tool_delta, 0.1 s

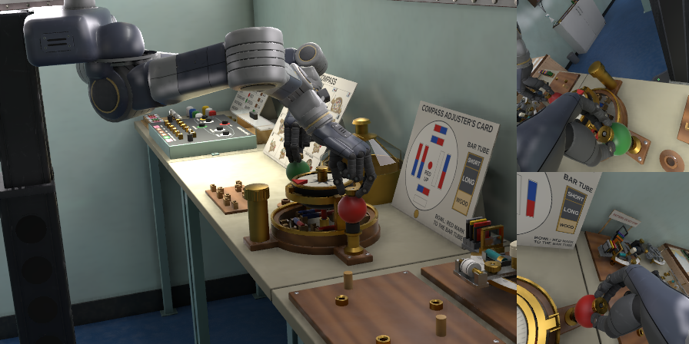R 158 440 1446, 0 100 -1, 90 -1 -44, 22, tips 15 27 125, 24 64 126, 6 64 126, -10 40 66, -22 39 59. L 65 440 1748, 0 100 -1, 32 1 95, 22, tips 15 -26 125, 25 -63 126, 7 -64 126, -10 -40 66, -21 -39 60. Base. Camera 588, -2 26 96, 100 6 0

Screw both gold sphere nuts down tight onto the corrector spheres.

R500500500500500500485t501511497i499496498m500495498r500500499l500500500 L500501500500500500484t501483495i498507497m499506497r500500498l500500498 B500500500
